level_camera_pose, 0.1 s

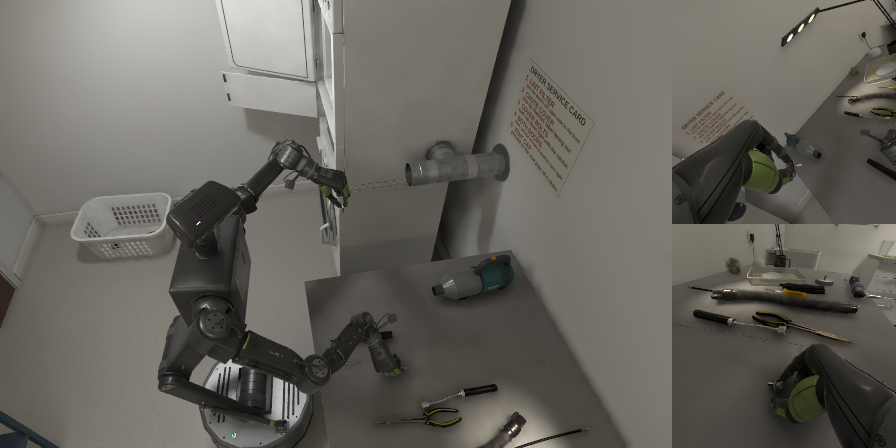R 194 1477 676, 53 85 8, 16 0 -99, 14, tips 16 27 125, 15 67 126, 6 44 74, -10 40 66, -21 39 59. L -1 984 996, 31 95 -7, -93 32 21, 0, tips 15 -36 125, 16 -56 126, 6 -44 68, -10 -42 60, -21 -40 54. Base. Camera 1492, -1 73 68, 100 2 0
R549869419553585508516500401014t500500500i500500500m500500500r500500500l500500500 L500746499531595493407532521000t500500500i500500500m500500500r500500500l500500500 B500500500

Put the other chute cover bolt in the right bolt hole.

R548869419553585508516500401013t499500499i500500499 Lt501494498i500505498m500500499
